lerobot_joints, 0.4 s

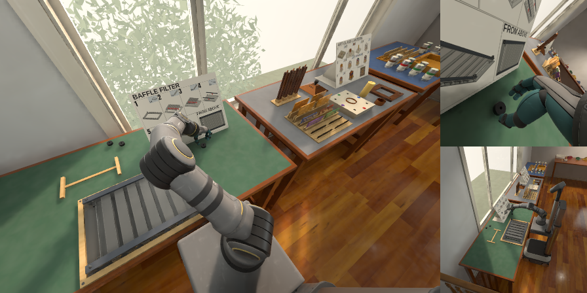R joints -41 46 -52 95 -2 46 82, 527 -85 50, 0 0 -100, 18 -98 0, 40, tips 12 13 104, 20 65 105, 6 66 105. Torso joints 482. Base. Camera 7 120 651, 56 -33 -76, -51 -86 0
{"j1.pos": -40.9, "j2.pos": 45.8, "j3.pos": -52.2, "j4.pos": 95.1, "j5.pos": -2.5, "j6.pos": 45.9, "j7.pos": 82.1, "grip.pos": 49, "thumb_x.pos": 12.4, "thumb_y.pos": 13.0, "thumb_z.pos": 104.1, "index_x.pos": 20.1, "index_y.pos": 65.2, "index_z.pos": 105.3, "middle_x.pos": 5.7, "middle_y.pos": 65.8, "middle_z.pos": 105.0, "t1.pos": 482.4, "forward.pos": 0.0, "left.pos": 0.0, "turn_left.pos": 0.0}

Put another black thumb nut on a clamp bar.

{"j1.pos": -40.8, "j2.pos": 46.4, "j3.pos": -52.0, "j4.pos": 95.2, "j5.pos": -2.3, "j6.pos": 45.3, "j7.pos": 82.4, "grip.pos": 50, "thumb_x.pos": 12.5, "thumb_y.pos": 13.4, "thumb_z.pos": 104.5, "index_x.pos": 20.7, "index_y.pos": 65.8, "index_z.pos": 105.0, "middle_x.pos": 5.7, "middle_y.pos": 65.9, "middle_z.pos": 104.9, "t1.pos": 482.3, "forward.pos": 0.1, "left.pos": -0.1, "turn_left.pos": 0.0}
